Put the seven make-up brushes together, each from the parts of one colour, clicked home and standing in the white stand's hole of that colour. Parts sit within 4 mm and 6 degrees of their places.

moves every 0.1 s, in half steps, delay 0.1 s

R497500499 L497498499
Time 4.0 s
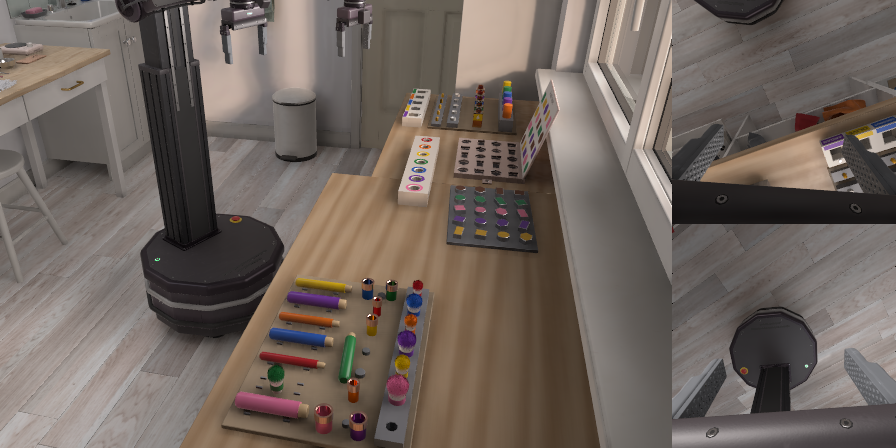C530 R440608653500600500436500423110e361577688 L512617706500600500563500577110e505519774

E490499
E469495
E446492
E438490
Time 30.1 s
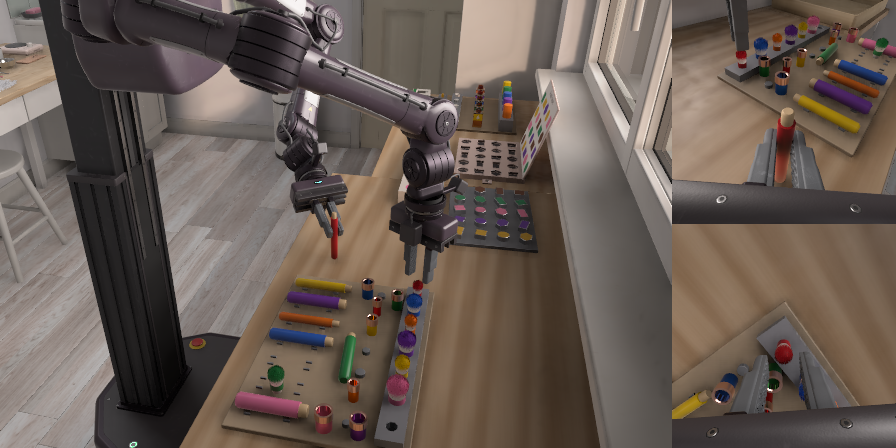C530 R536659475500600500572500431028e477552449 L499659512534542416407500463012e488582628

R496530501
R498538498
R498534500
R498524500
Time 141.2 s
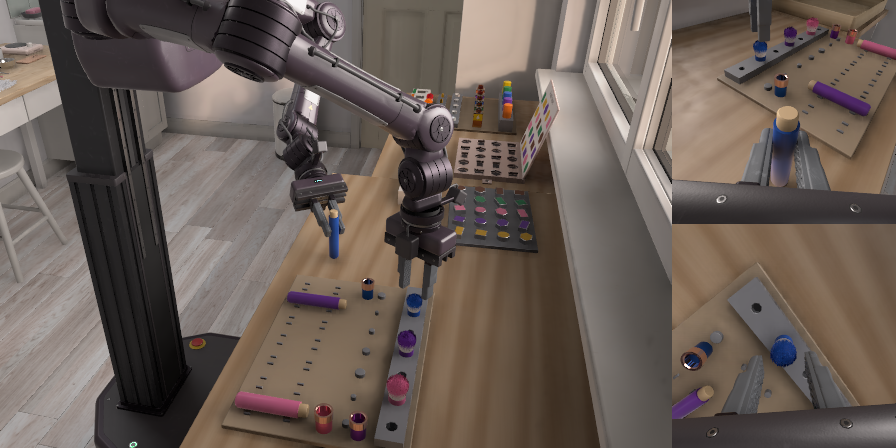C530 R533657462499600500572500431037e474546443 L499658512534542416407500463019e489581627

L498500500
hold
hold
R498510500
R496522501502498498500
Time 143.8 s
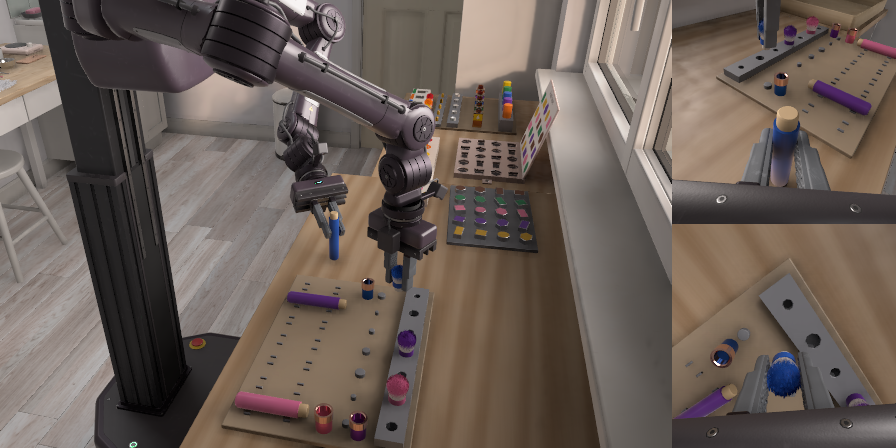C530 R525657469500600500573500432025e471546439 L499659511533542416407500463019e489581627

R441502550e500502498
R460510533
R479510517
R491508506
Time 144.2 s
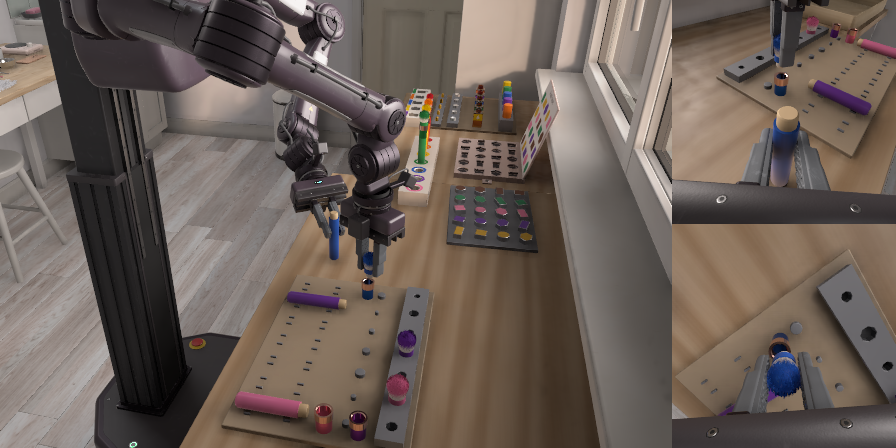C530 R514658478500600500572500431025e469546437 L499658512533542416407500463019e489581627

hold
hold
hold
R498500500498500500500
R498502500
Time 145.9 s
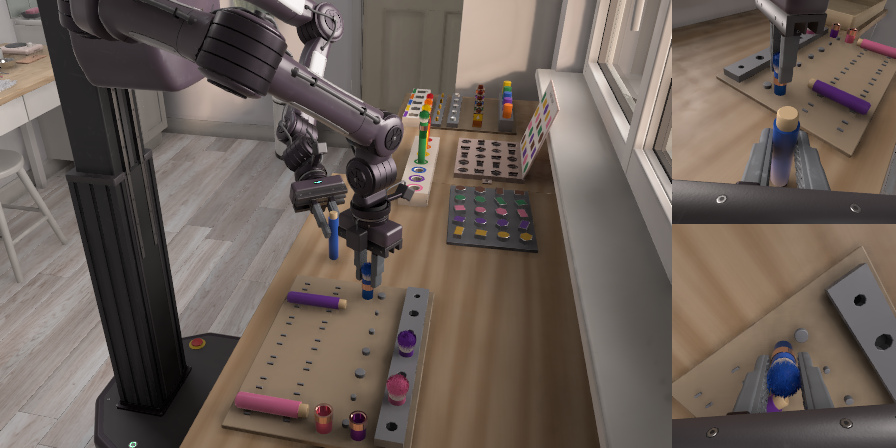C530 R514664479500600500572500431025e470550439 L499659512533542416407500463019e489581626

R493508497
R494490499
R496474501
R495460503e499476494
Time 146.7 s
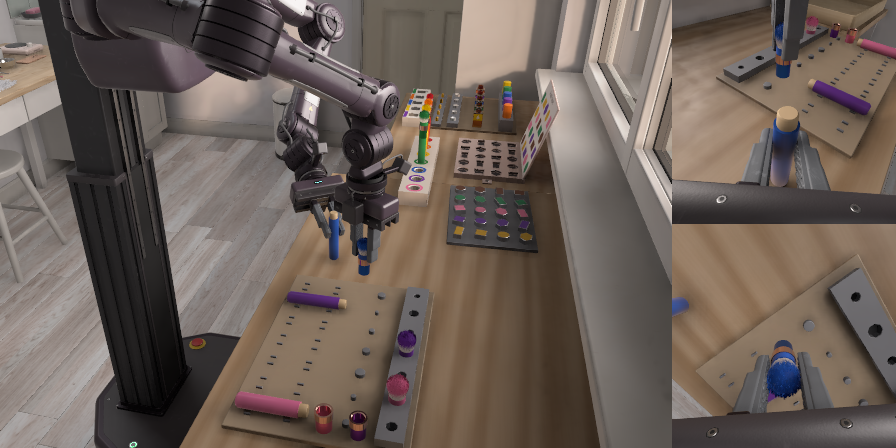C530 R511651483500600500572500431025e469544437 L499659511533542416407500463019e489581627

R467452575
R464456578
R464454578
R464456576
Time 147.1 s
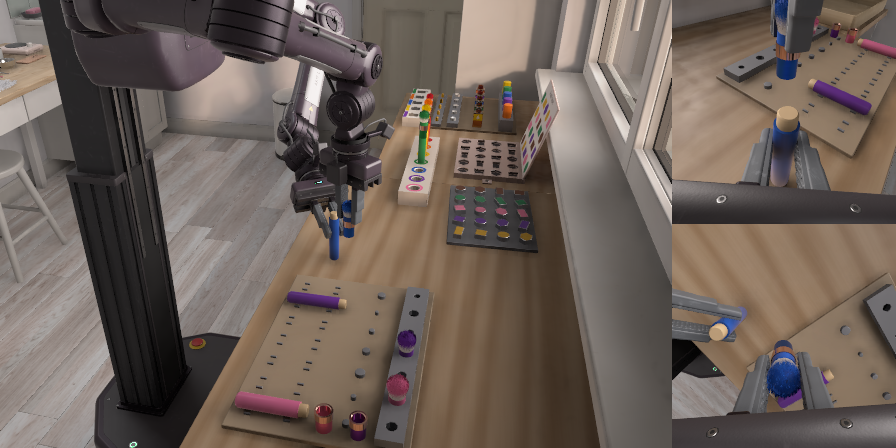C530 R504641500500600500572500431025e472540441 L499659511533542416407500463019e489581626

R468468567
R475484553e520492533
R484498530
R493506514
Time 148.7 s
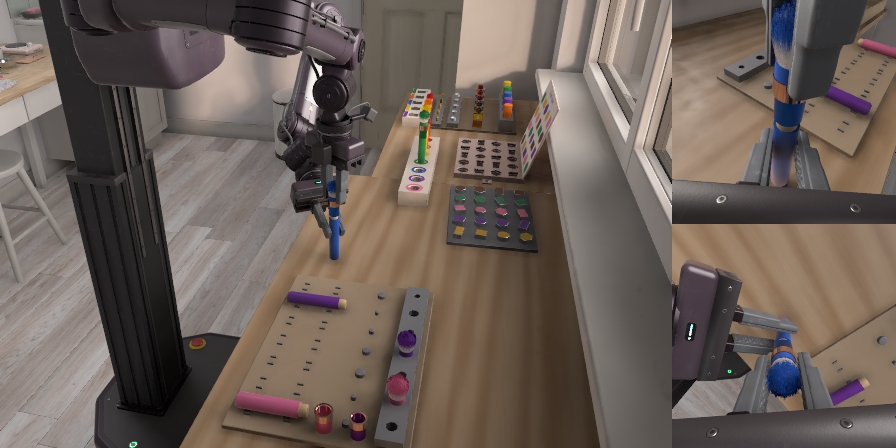C530 R498640514499600500572500431025e478541450 L499659512533542416407500463019e489581626

R498504498
hold
hold
hold
R498504498 Le503506505
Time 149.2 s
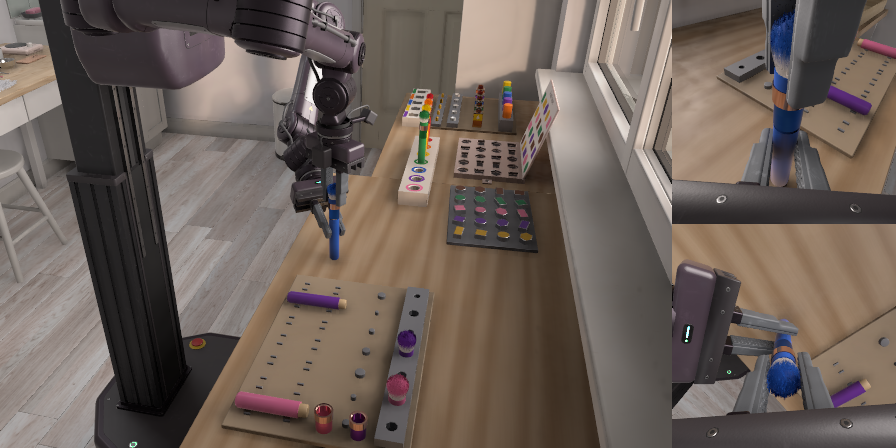C530 R498641514499600500572500431025e478541451 L499659512533542416407500463019e489581626

R498512498
R498518498
R497526497
R495530495
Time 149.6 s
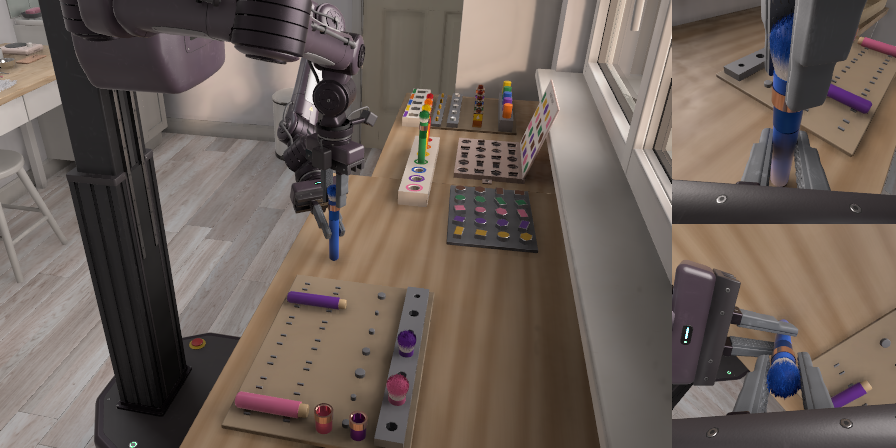C530 R498642514499600500572500431025e478543450 L499659512533543416407499463019e489582627

R497530495
R497526495
R497520495
R497510495
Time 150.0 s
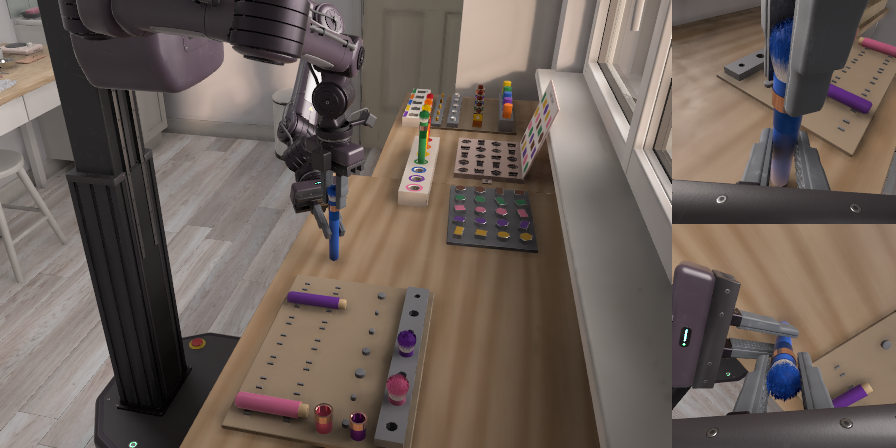C530 R498643514500600500573500431024e478543450 L499659512533543416407499463019e489582626

R497498497
R495490497
R496484499
hold
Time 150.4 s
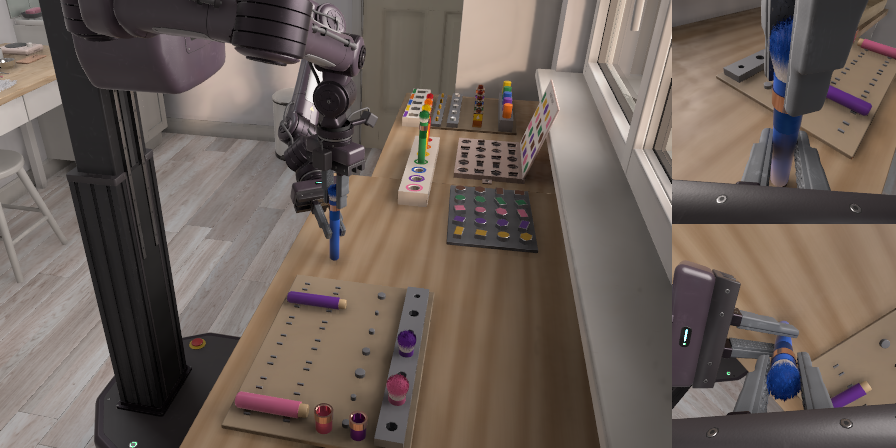C530 R498642514500600500572500431024e478543450 L499658511533542416407499463019e489582627

hold
R498494500
hold
R498498498500500500500
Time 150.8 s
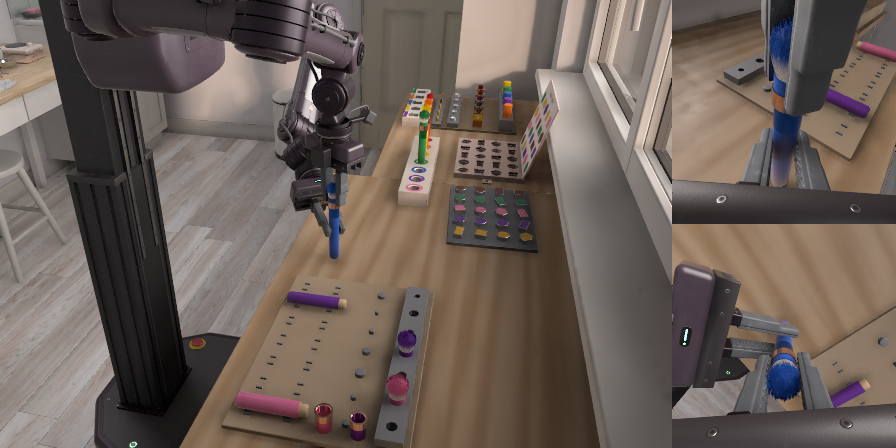C530 R498641514500600499572500431024e478543450 L499657511533542415407499463019e489581627

hold
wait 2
R498498498500500500515
hold
hold
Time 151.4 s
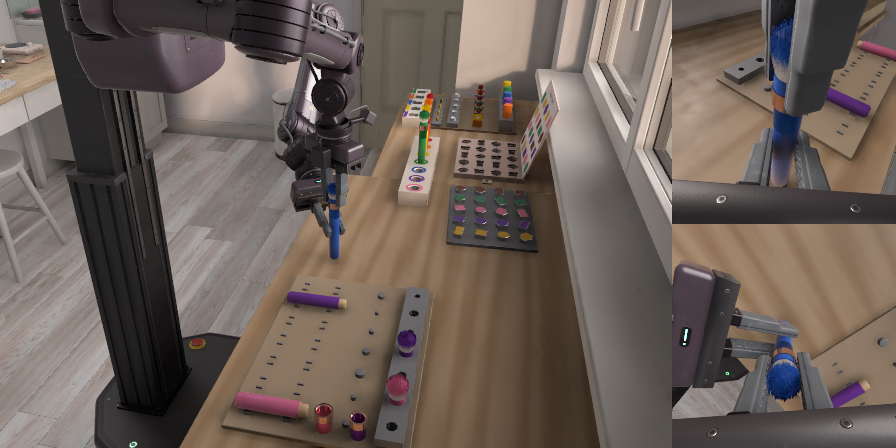C530 R498642514501600499572499431024e478543450 L499658511533542415407500463019e489581627

hold
hold
hold
R498498500
R498484500500500502500
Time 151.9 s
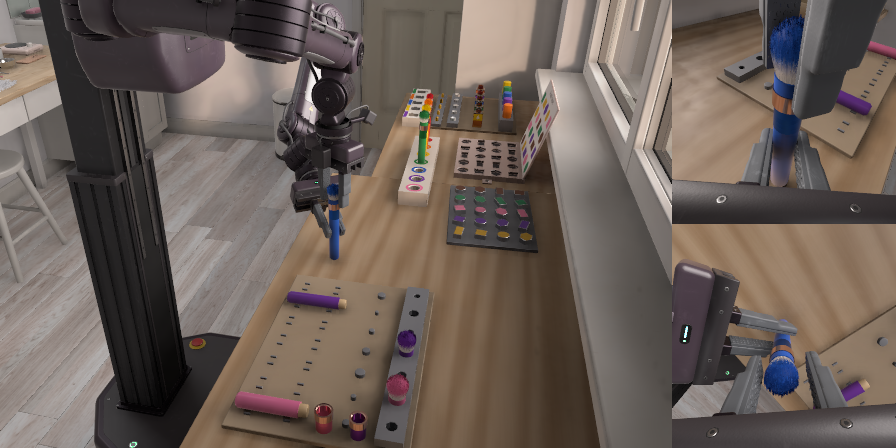C530 R498641514500600499572499431039e478543450 L499658512533542416407500463019e489582627

R498466500
R497448497500502500500e497454497
R494434493500504500500e493430497 L498498500
R492444483500512500500e487436489 L505496511500498500500
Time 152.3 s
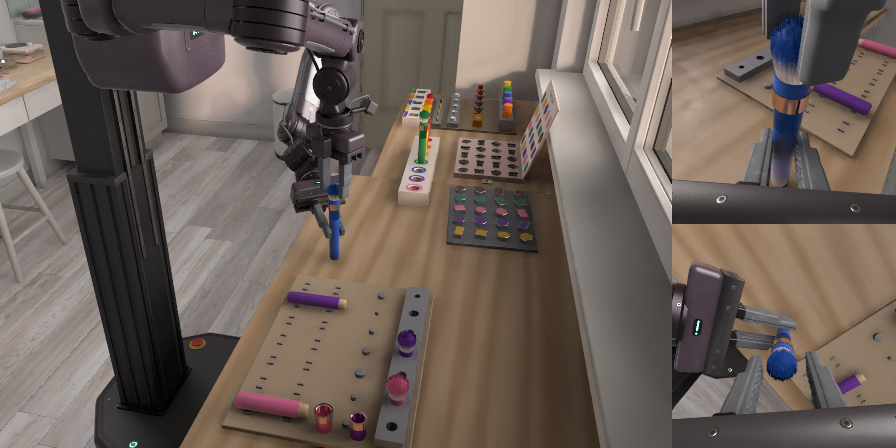C530 R498635513499600499572500431039e477537449 L499659512533542416407500463019e489581627

R487464470500522500500e480462476 L514494526502494500500
R487482460500530500500e475484462 L526488545500488500500
R485498452500532500497 L539482565500484500500
R485514452500534500500 L548470575500482498500
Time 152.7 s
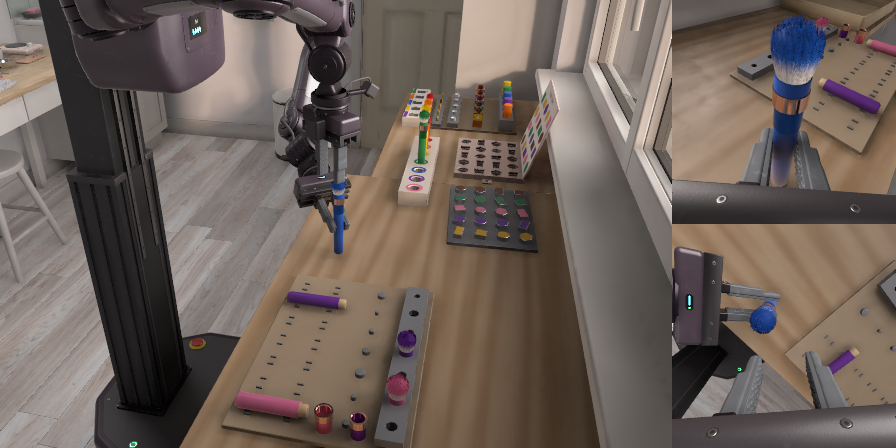C530 R496626508500600500560500420039e473528444 L502657517537543418409500459019e488579631

R483528452500536500500 L548462579500480498500
R483542452500536500500 L549462581500480500500
R483550452500534500500 L549464581500480500500e476454548
R483554451500534500500 L549474583500478500500e475458543
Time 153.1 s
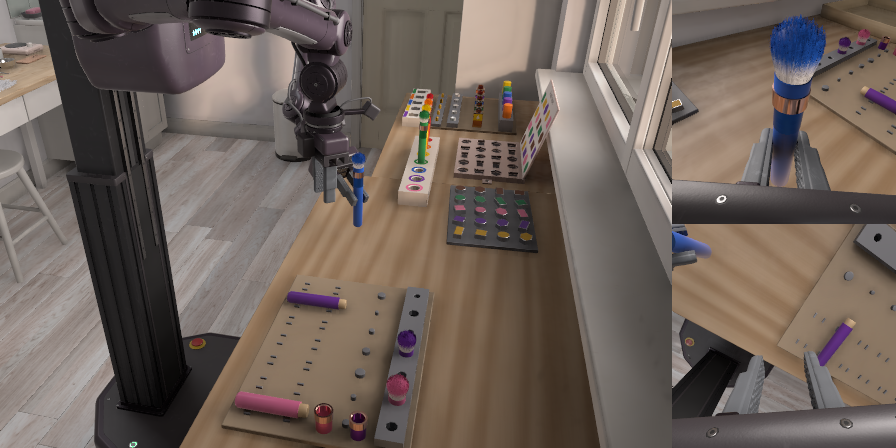C530 R493632497499600500537500407036e467532435 L513650535549542424416500446019e483571644

R485556450500534500500 L552484585500478500500e471466537
R485556450500534500500 L553490589500478500500e472470533
R483556452500534498500 L553496589502478500500
R483556452500536498500 L553498589502478500500
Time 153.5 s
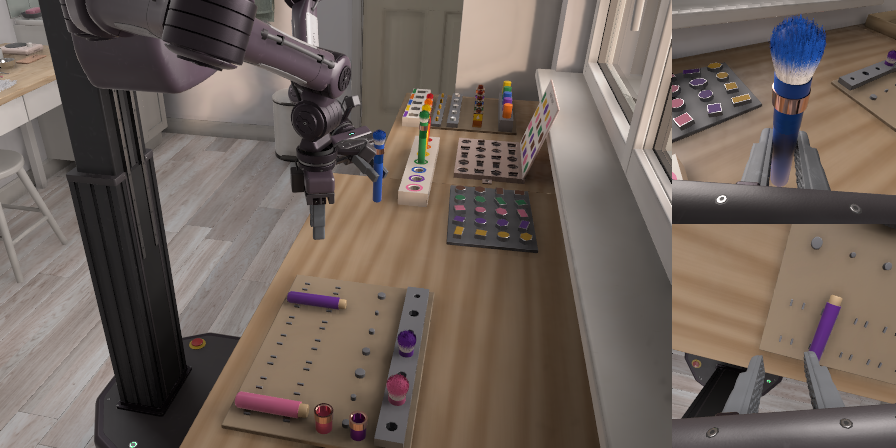C530 R490644486499600500511500401036e461540428 L525646554561543433426499433019e476562653

R485554452500534500500 L553498589500478500500
R487552458500530500500 L551498591500478500500
R488552466500524498500e477536487 L551498591500478498500
R491540479500516500500e484532491 L553498591500478498500
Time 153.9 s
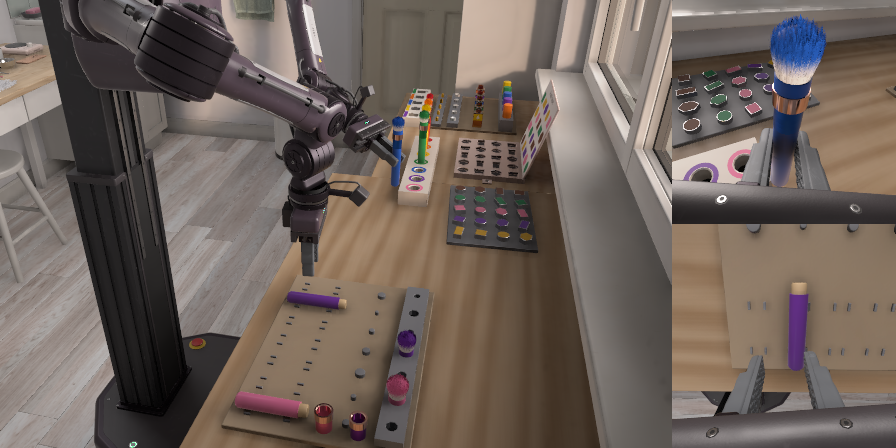C530 R487657476499600500485500401036e455547423 L537646574571543444438500421019e470558658

R495526489 L553498589500478500500
R499512496500502498500 L547498584500480500500
R498504500 L542500577500482498500
L529504557502486498500
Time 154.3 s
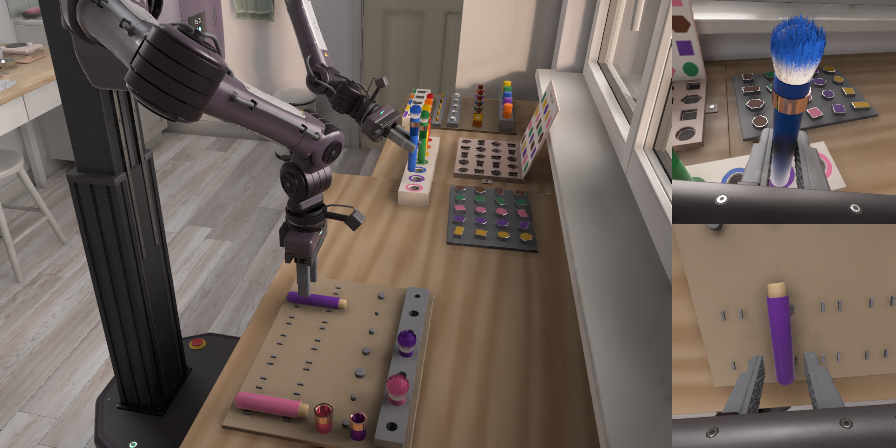C530 R486664473499600500478500402036e453552422 L549646594579543456452499412019e467555660

L517504531502492498500
L507504511500496500500
hold
hold
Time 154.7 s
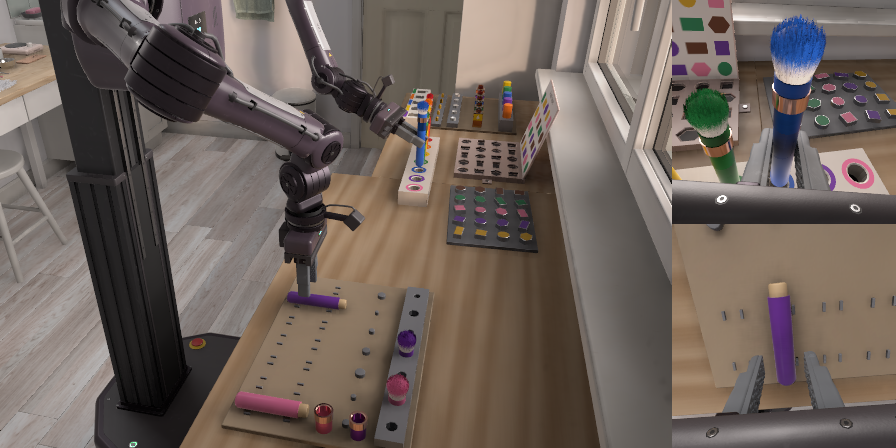C530 R486664473500600500478500403036e453552422 L554647603582542462458500409019e467556660

hold
hold
R498508498 L498502500
R498516498 L498510500502500498500
R498526498502500500500 L498518498e518512488
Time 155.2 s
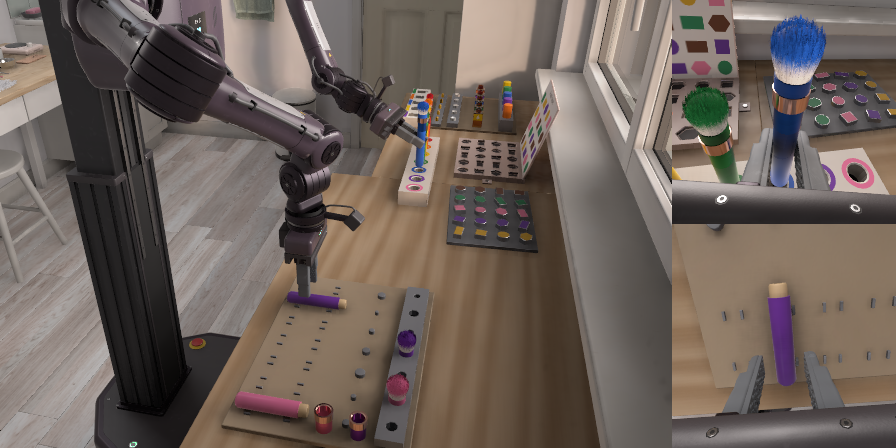C530 R486664473500600500478500402036e453552422 L554648603582542462458500409019e467556660

R500530500 L498524498e521514485
R498526500 L500526500
R498518498 L498528498
R498508498 L498522498
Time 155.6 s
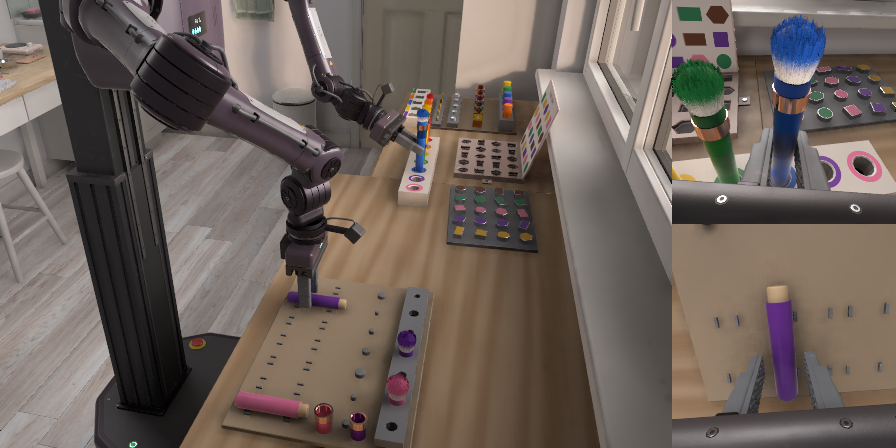C530 R487670473500600501478501402036e454555424 L554653603583542462458501409019e471559657

L498514498
hold
hold
R498500498
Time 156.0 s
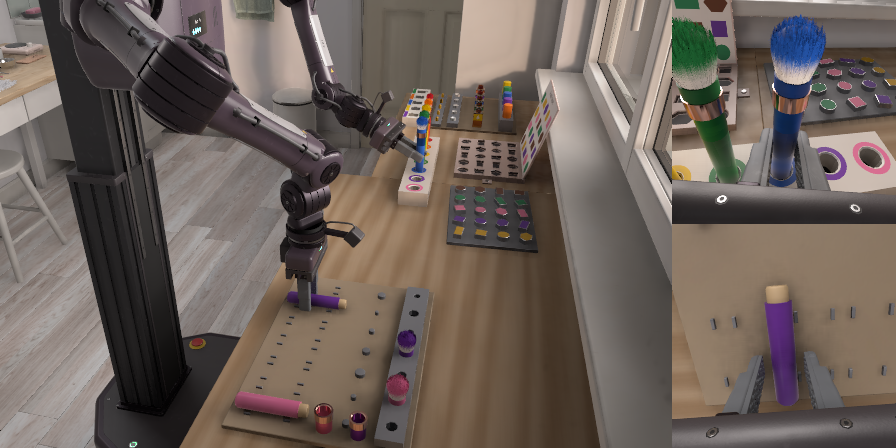C530 R487671473500600501478501402036e454556424 L554657603583542462458501409019e472562656

R498500498500500500464 L498498500500500500515
hold
hold
hold
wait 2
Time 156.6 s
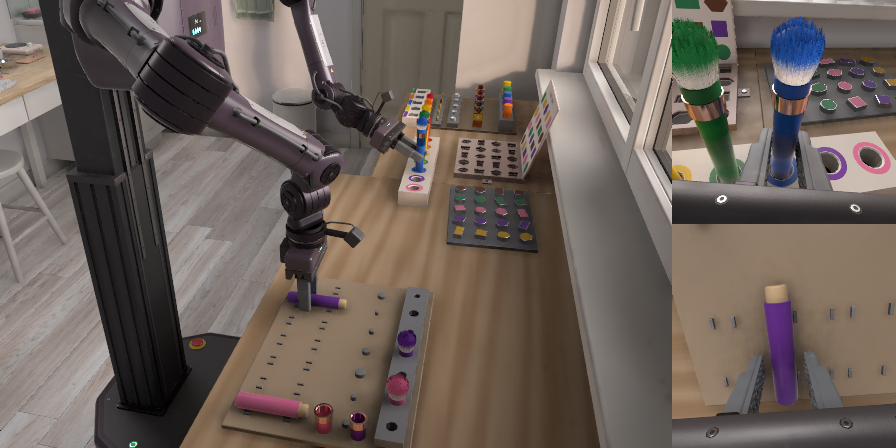C530 R486672473500600501478500402029e454556424 L554657603583542462458501409029e472562656

hold
hold
R498492500 L490494502
R498478500 L477488507
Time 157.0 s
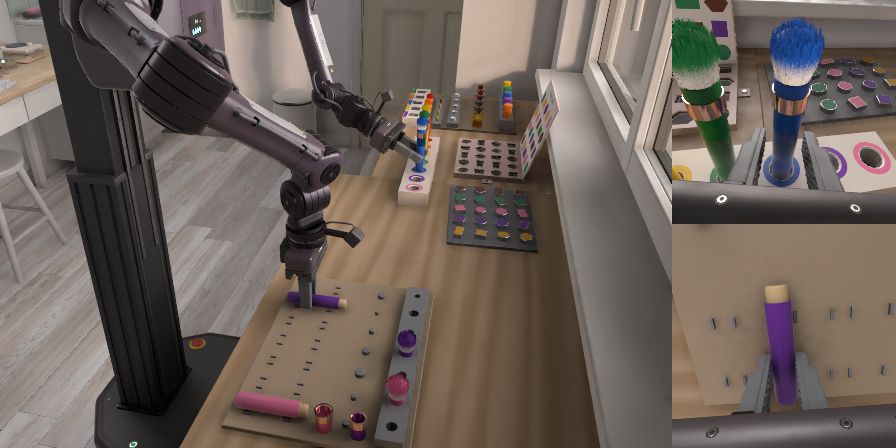C530 R486672473500600501478500402020e454556424 L554657603583542462458501409034e472562656

R499462504502496498500 L462482504496502499506
R501452514505490495500 L450478495492506500500
R504456526506484490500 L445478473486510503500
R508468535507478486500e497484495 L449482446478516503500
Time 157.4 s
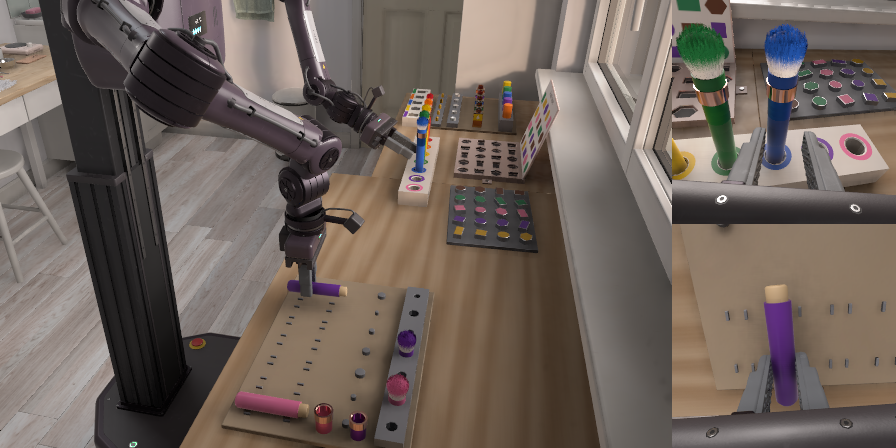C530 R487664475502600502481503402020e452552422 L546654604582541459457498410034e468559659

R510480543509474484500e499490496 L455486426474520504500
R512482546510472481500e495496495 L459490419473522506500
R510482545510472479500e493498497 L459490419473522508500
R508480545508472480500 L455488418473524508500
